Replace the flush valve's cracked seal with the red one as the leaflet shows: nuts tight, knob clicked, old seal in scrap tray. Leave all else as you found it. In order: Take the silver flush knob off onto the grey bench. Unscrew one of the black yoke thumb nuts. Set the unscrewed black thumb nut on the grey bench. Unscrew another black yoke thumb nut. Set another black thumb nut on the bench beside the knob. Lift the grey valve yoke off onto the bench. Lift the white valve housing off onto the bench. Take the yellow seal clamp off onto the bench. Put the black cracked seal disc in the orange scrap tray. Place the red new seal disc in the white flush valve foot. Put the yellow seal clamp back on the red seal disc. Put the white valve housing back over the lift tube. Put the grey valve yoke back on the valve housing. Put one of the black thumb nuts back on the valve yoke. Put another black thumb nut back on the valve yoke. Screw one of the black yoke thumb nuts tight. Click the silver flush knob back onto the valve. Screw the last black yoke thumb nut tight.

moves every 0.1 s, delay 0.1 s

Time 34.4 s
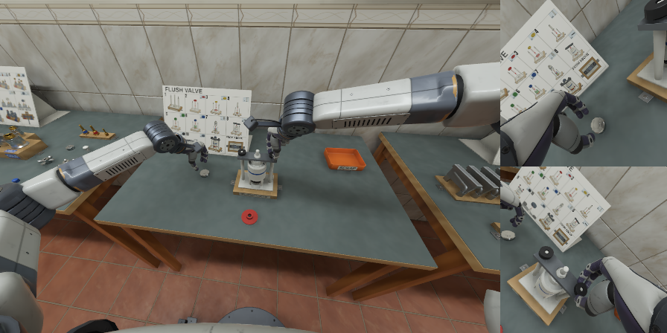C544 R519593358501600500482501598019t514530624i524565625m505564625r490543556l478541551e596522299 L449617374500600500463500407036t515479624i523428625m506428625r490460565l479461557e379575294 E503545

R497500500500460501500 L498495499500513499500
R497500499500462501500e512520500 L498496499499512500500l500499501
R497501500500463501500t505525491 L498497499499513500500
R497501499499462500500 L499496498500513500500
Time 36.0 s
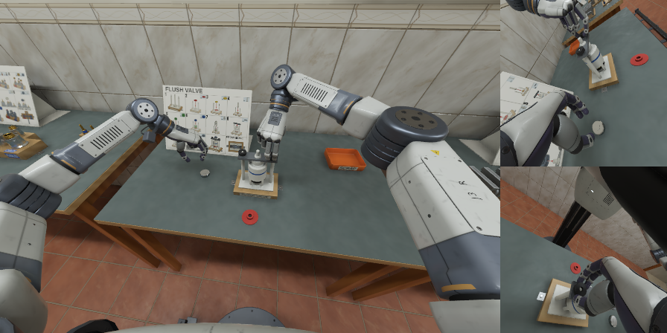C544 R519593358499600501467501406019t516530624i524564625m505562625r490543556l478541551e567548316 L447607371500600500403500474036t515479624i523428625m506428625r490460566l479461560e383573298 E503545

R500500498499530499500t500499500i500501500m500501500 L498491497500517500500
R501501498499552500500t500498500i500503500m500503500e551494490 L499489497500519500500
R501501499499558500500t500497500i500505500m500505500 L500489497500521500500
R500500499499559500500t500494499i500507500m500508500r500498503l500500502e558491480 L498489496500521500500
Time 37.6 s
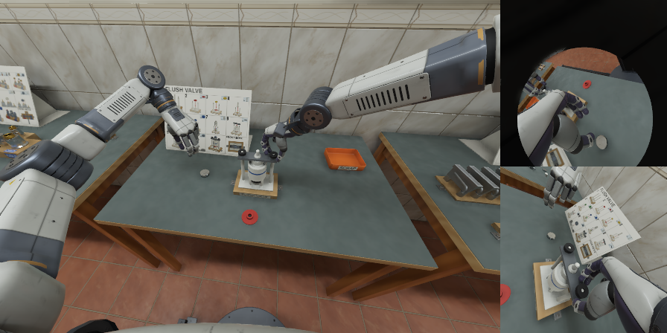C544 R519593358500600500443500582035t516522624i523572626m507571625r490541566l478539559e582500290 L444593366500600500421500562036t515479624i523428625m506428625r490460566l479461560e398562312 E503545

R501499501500527500500e478489497 L500495498500510500500e504489503
R500500501500527500500e484495501 L500495499500510500500e505489504
R499500501500531500500e490503506 L499495498500510501500e505489503
R499501500500543500500e492513515 L499494498500510500500e505487503
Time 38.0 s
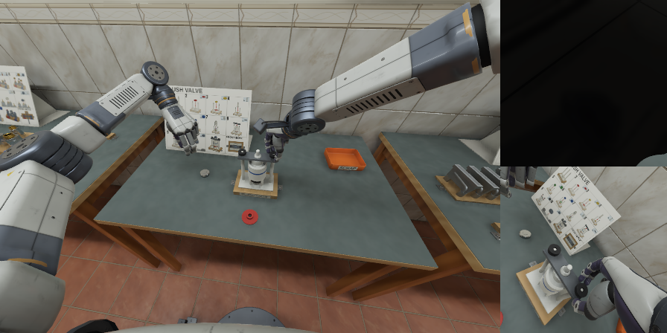C544 R519592358500600500477500597035t516522624i523572626m507571625r490541566l478539559e573494289 L444591365500600500431500572036t515479624i523428625m506428625r490460566l479461560e399558314 E503545

R500500500500551500500e492522523 L499494498500513500500e507484504
R500500500501549500500e490526526 L500497499500521500500e513472506
R499500500500544499500e489528526 L501500500500528500500e520461507
R500501500499542500500e488532526 L500500500500532500500e527455507
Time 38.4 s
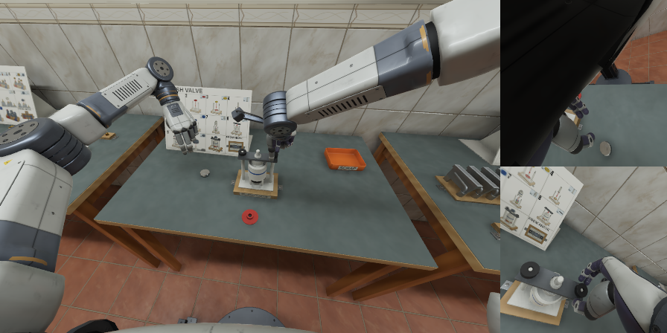C544 R519592358500600501540500592035t516522624i523572626m507571625r490541566l479539559e570501296 L444589364500600500447500585036t515479624i523428625m506428625r490460566l479461560e403550315 E503545

R500501500499544500500e488538527 L500499500500535501500e531456506
R500501499499547500500e484539525 L499499500500535501500e531463504
R500501499499552500500 L499500501499524500500
R500502499499556500500t499504500i500494499m500496500e465521512 Le509492501
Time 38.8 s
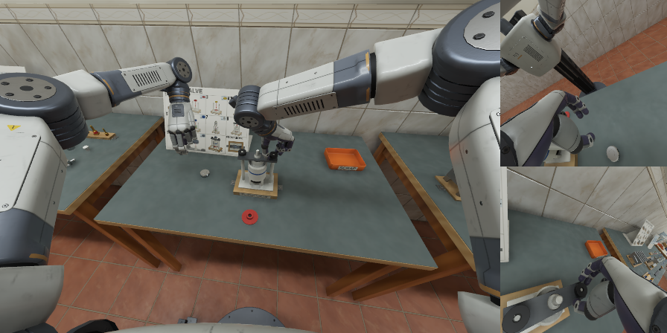C544 R519592358500600500587500550035t516522624i523572626m507571625r490541566l479539559e565516307 L444589365500600500493500600036t515479624i523428625m506428625r490460566l479461560e414533317 E503545

R498501500500558499500 L498501500
R498500500500556499500t500504500i500494500m500496500e478533513
R500500500500536500500t500504500i500501500m500496500
R501501500499515501500m500501500
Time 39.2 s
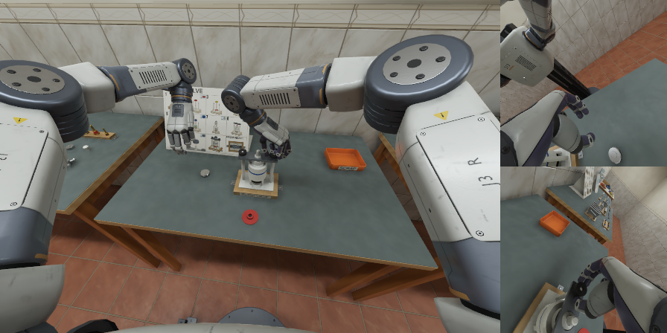C544 R519592358501600500596499472027t515526624i524568626m507568625r490541566l479539559e554526312 L443589365500600499502501600036t515479624i523428625m506428625r490460566l479461560e417531318 E503545

R500500499500503500500t500503500m500502500
Ri500498500m500499500
Rt501512497i500493499m499493498r500500498l500500499
Rt502521493i499489497m499488496r500500497l501500497
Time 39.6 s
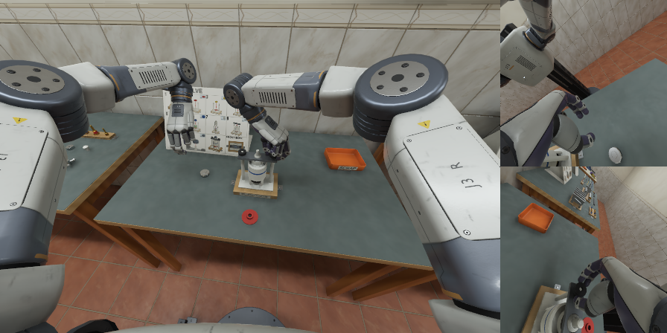C544 R519592358501600500591499459025t515528624i523568625m507568625r490541566l479539559e552529313 L443589365500600499501501600036t515479624i523428625m506428625r490460566l479461560e417531318 E503545

R500500501500489501500t501514496i499492498m500494498e502491497
R500500501500467501500t501511497i499494499m500496499r500500497l501501497e509479493
R501500500500450500500r500500497
R501500500500442500500i499493498l500500498
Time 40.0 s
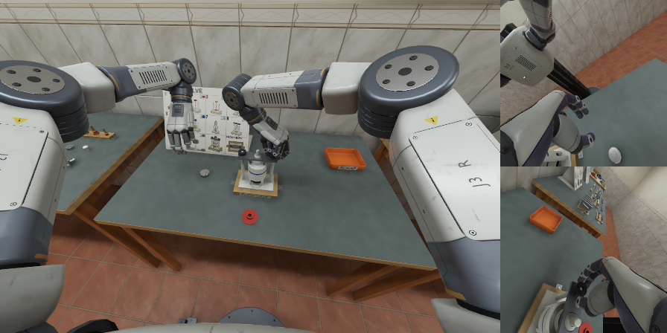C544 R519593358500600500597500478020t515530624i524567625m506564624r490541562l479540556e554525312 L443589365500600499501501600036t515479624i523428625m506428625r490460566l479461560e416531318 E503545

R500500501500441500500t501514496i499491498m500493498r500500497l500500498
R500500501500442500500
R499500501500442500500r500501497l500501498
R499500501500442501500e550498486
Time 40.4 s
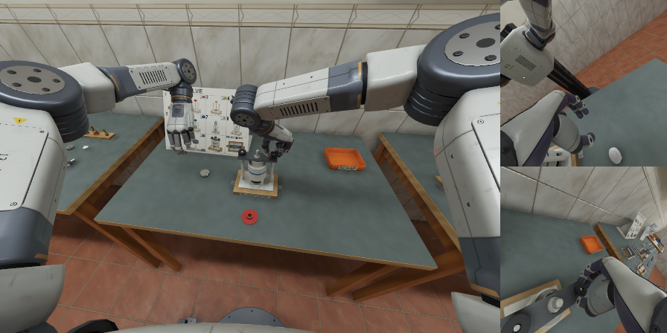C544 R519592358501600500582500557020t515530624i524566625m506564625r490541559l479540553e568518308 L443589365500600499501501600036t515479624i523428625m506428625r490460566l479461560e416531318 E503545

R499500501500442501500
R499500500500442501500i499493498m500494498r499501499l500501499e551510483
R498501500500444500500t503511497i499494498m500495498
R498501500500449500500t503510498i499495499m500496499r500501499l500501499e538516486
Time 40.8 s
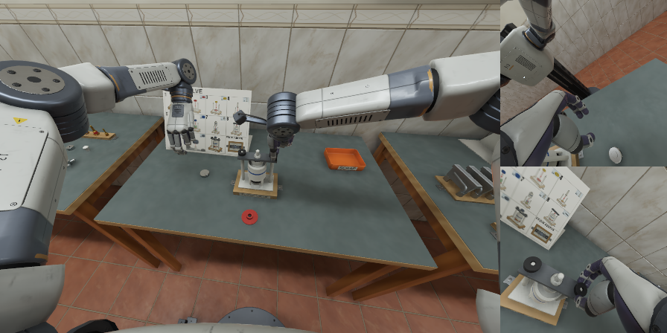C544 R519592358501600500514500599020t514530624i524565625m506564625r490542557l478541552e589519301 L443589365500600500501500600036t515479624i523428625m506428625r490460566l479461560e416531318 E503545

R498500500499453501500t503512496i499494498m500495498r500501499
R497500500499456501500t503514496i499493498m500494498
R497501500500459501500
R497500499500460501500
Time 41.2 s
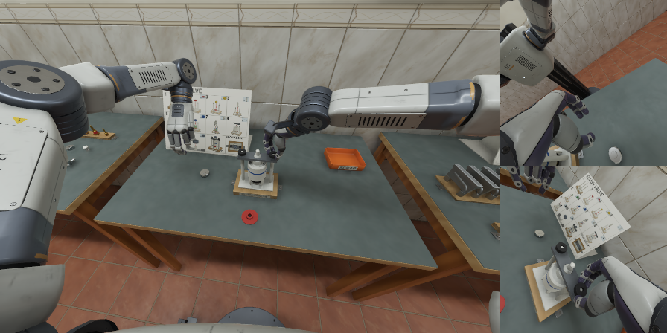C544 R519592358501600500448501585020t514529624i523565625m505564625r490543556l478542551e602527296 L443589365500600499501501600036t515479624i523428625m506428625r490460566l479461560e416531317 E503545

R497500499500460501500e507542508
R497500499499458500500e500553513
R498501499499456500500e491554516
R498501499498451500500
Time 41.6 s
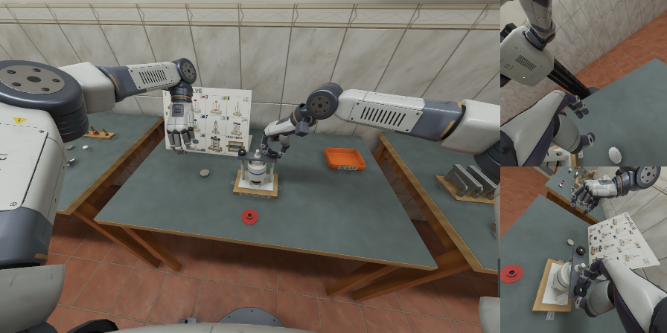C544 R519592358501600501410500543020t515528624i523564625m505563625r490543556l478542551e605542299 L443589365500600499501501600036t515479624i523428625m506428625r490460566l479461560e416531317 E503545

R498501498498446500500m501497499
R498501498499443500500
R498501498499441500500e447501525 Le501500500
R498501498498440499500
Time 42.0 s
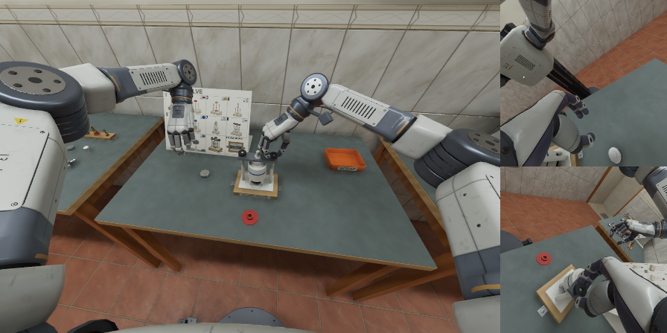C544 R519593359500600501404501472020t516529624i523565625m506563625r490543556l478542551e594555307 L443590365500600499501501600036t515479624i523428625m506428625r490460566l479461560e416531317 E503545

R498500498498442499500e438493518
R499500498498451499500
R499501497499460499500e458485508
R499501497499464498500e464474502
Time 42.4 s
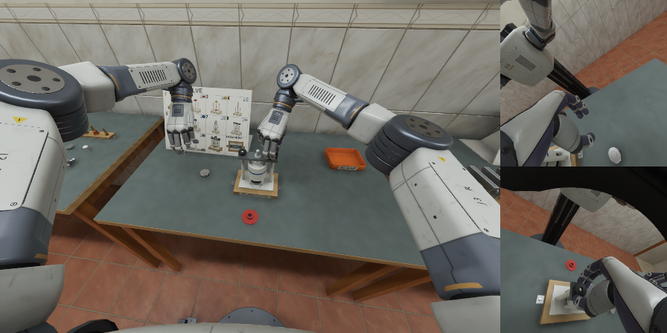C544 R519592358499600501452500412020t517529624i524565625m506563625r490543556l478542551e571552315 L443589365500600499501501600036t515479624i523428625m506428625r490460566l479461560e417531317 E503545

R500500498500485498500t500508498i500497499m500498499e482472500
R500500499499521499500t500501500i500501500m500501500e516484496
R501501499499548499500t500498500i500502500m500503500
R501501499499558500500t500497500i500504500m500505500e559493485
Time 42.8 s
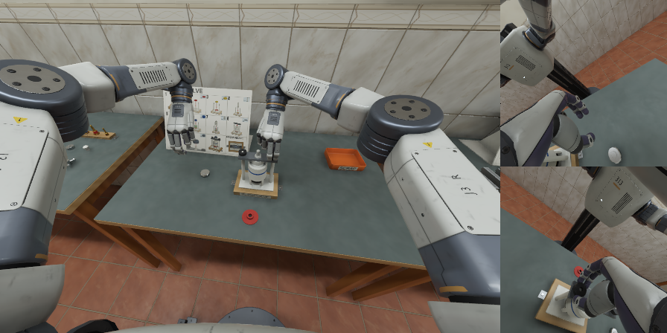C544 R519592358500600501467501406022t516528624i524565625m506563624r490543556l478542551e567543315 L443589365500600499501501600036t515479624i523428625m506428625r490460566l479461560e417531317 E503545

R501500498500559500500t501495499i500506500m500507500r500499502l500499501
R500498498500559500500t500496500i500504501m500505501r500497503l501498505e558487476
R500498499500559501500i500502500m500503501r500498506l500499503e550481473
R500499499500559501500t499499500r500499504l501498505
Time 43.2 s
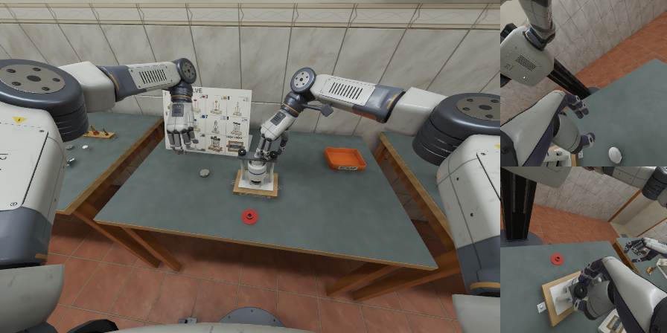C544 R519593358501600500408501460033t516523624i524571625m506570625r490541558l478541553e589539308 L443589365500600499501501600036t515479624i523428625m506428625r490460566l479461560e416531317 E503545

R500499499500555501500m500501500l500499504e526465473
R499499500500549501500r500500502
R499500500501544500500r500500502l500500502e493449481
R499500500501537500500r500500502
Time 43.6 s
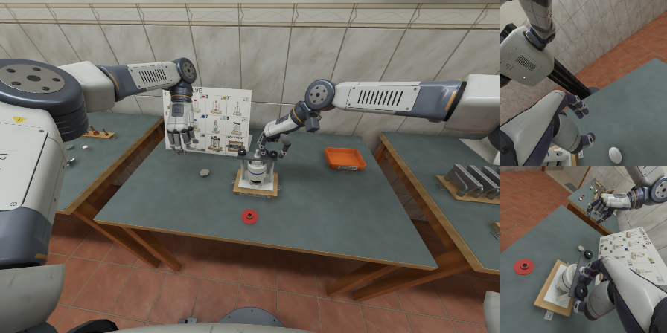C544 R519592358501600499407501536034t516522624i524571625m506571625r490540562l478539558e600526298 L443588365500600499501501600036t515479624i523428625m506428625r490460566l479461560e416531317 E503545

R499499500501529500500r500500502e471450486
R500500500500525500500r500500502l501500501
R500500500500524500500r500500502
R500500500500524500500e457463488
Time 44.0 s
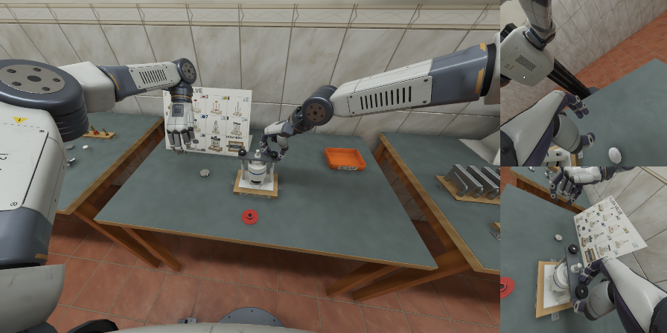C544 R519592358500600500432500573035t515522624i524571625m506571625r490540565l478539559e589506292 L443589365500600499501501600036t515479624i523428625m506428625r490460566l479461560e417531317 E503545

R500499500500525500500e467476492
R500500500500526500500e475486495
R501500501500527500500e477490497
R500500501500528500500e482495500
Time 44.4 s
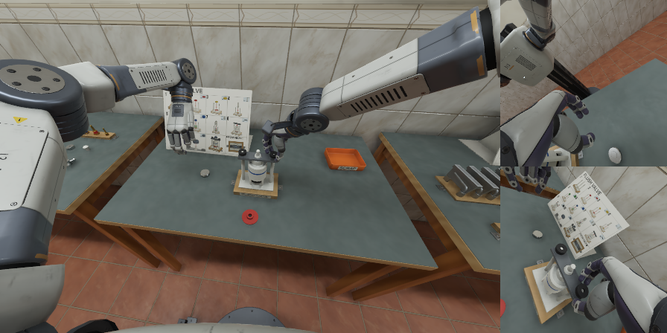C544 R519592358500600500461500592035t515522624i524571625m506571625r490540566l479539560e575495288 L443589365500600499501501600036t515479624i523428625m506428625r490460566l479461560e417531318 E503545

R499499501500534500500e488503507
R499500500500546500500e491514517
R499500500501555500500e490524526
R499500500500559500500e488534532
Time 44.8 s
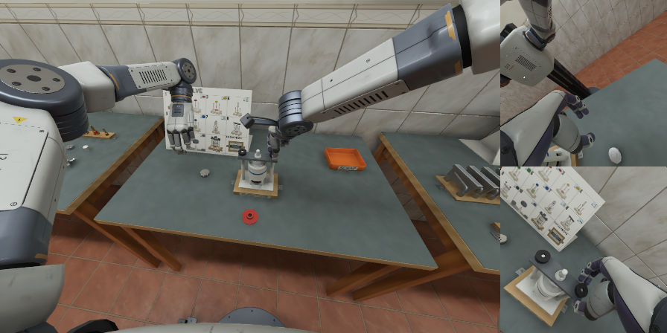C544 R519592358500600500510500599035t515522624i524571625m506571625r490540566l479539560e570496291 L443589365500600500501500600036t515479624i523428625m506428625r490460566l479461560e417531318 E503545

R499501500500559500500e487543535
R500501500499558500500e483545533
R501502499499559500500
R500502499499558500500
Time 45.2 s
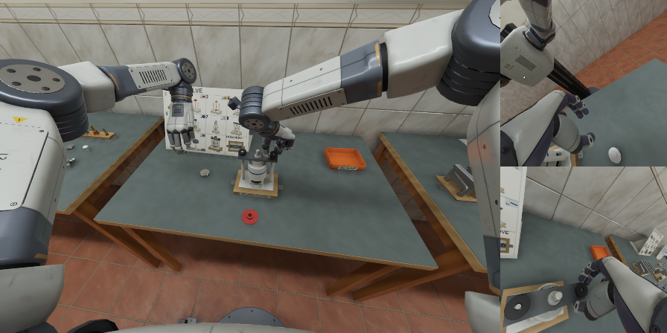C544 R519592358500600501581500559035t515522624i524571625m506571625r490540566l479539560e565511304 L443589365500600499501501600036t515479624i523428625m506428625r490460566l479461560e417531317 E503545

R499501499499558500500t500504500i500496500m500495500
R498500499499558500500e479537516
R500501500499546500500i500496500m500495500e491538515
R501502500499524500500t499503500i500501500m500499500
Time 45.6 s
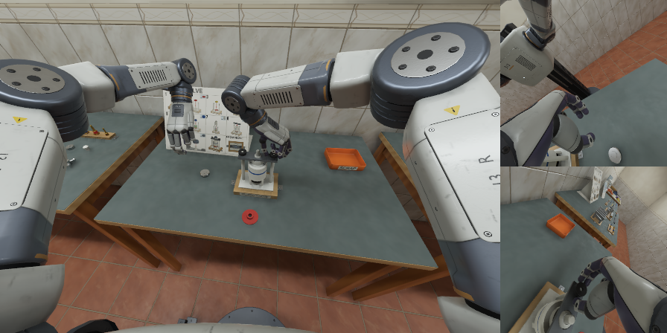C544 R519592358500600501598500480029t516525624i524569625m506568625r490540566l479539560e554523311 L443589365500600500501500600036t515479624i523428625m506428625r490460566l479461560e417531318 E503545

Rt499503500m500501500
Rt500503500
Rt500503500
Rt500504500
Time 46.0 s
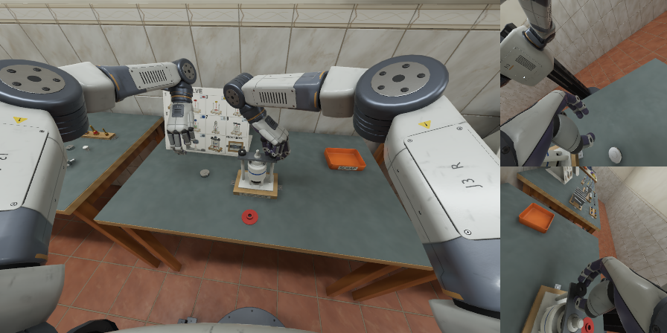C544 R519592358500600500591500459026t515528624i524569625m506568625r490540566l479539560e553529313 L443589365500600499501501600036t515479624i523428625m506428625r490460566l479461560e417531318 E503545

hold
Rt500502499i500499500m500498499
Rt501506498i499497499m500496498r500500498l500500498
R501500500t501511497i499494499m500494498r500500497l500500497
R501500500500489500500t501513497i499494499m500494499r500500497e501491497
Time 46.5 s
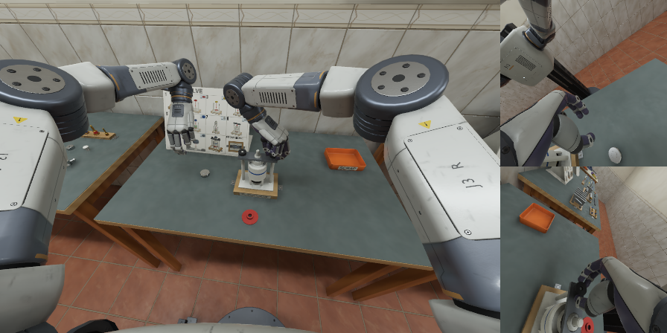C544 R519592358500600500592500460022t515530624i524568625m506566624r490540565l479539559e553529313 L443589365500600499501501600036t515479624i523428625m506428625r490460566l479461560e417531318 E503545

R501500500500468500500r500500497l501500497e508478492
R501500500500450500500r500500497
R501500500500443500500i499494499m499494498r500500497l501501498
R501500501500442500500r500500497l500500498
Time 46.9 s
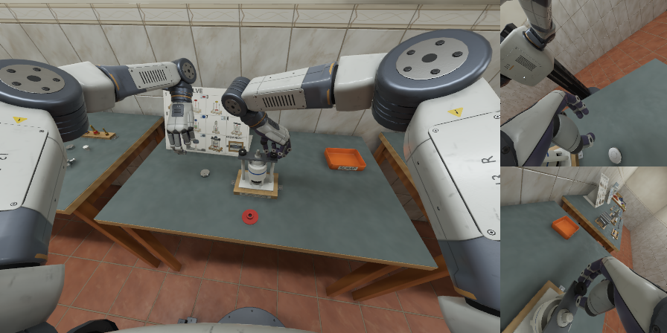C544 R519592358500600500600500509021t515531624i523568625m506565625r490540561l479540555e557522311 L443589365500600500501500600036t515479624i523428625m506428625r490460566l479461560e417531318 E503545

R500500501500442500500t501512496l500500498
R500500501500442500500i500495499r500501497l500500498
R500500501500442501500e550498486
R499500501500442501500
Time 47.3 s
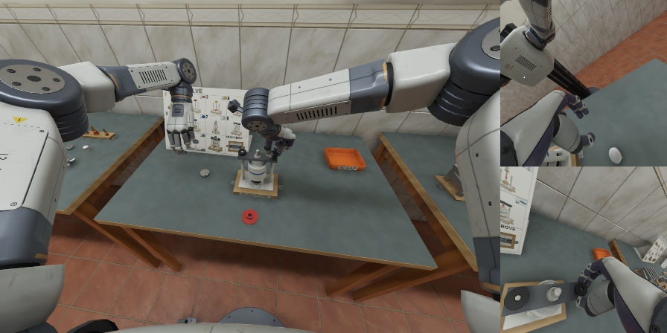C544 R519592358501600500561500579020t514531624i523567625m505565625r490540558l479540553e573518306 L443589365500600500501500600036t515479624i523428625m506428625r490460566l479461560e417531318 E503545

R499500501500442500500m501495498r499501499l500501499e551509483
R499500501500444500500
R498500501500449501500
R498500501500454501500t502513496r500502499l500501499e529517490
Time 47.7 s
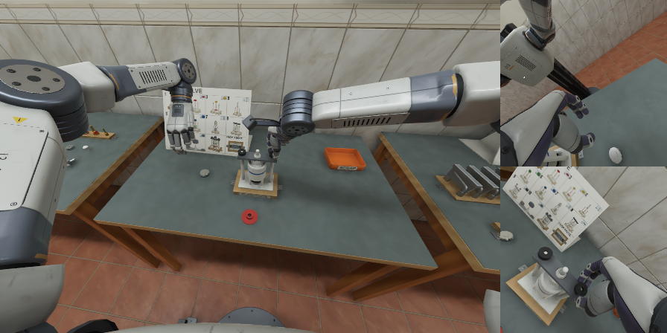C544 R519592358501600500484500599020t514530624i524566625m506565625r490541557l478541552e593521299 L443589365500600499501501600036t515479624i523428625m506428625r490460566l479461560e416531318 E503545

R498500500500457501500
R497500500500459501500
R497500500499460501500
R497500500499459500500e506539508
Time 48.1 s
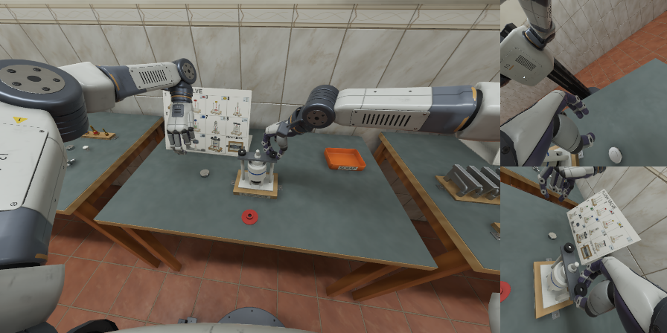C544 R519592358501600500431500572020t514530624i524566625m506564625r490543556l478542551e604529296 L443589365500600499501501600036t515479624i523428625m506428625r490460566l479461560e416531318 E503545

R497500499499458500500
R497501499499456500500
R497501499499451500500
R497500498499446500500e468522523
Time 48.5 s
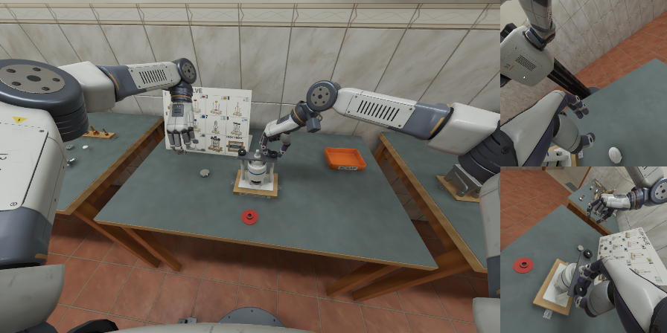C544 R520592358501600501402501520020t515530624i524566625m506564624r490543556l478542551e604543300 L443589365500600499501501600036t515479624i523428625m506428625r490460566l479461560e416531317 E503545

R497501498498443500500
R497501498498442500500e447507526
R497501497498441500500
R497500497499442499500
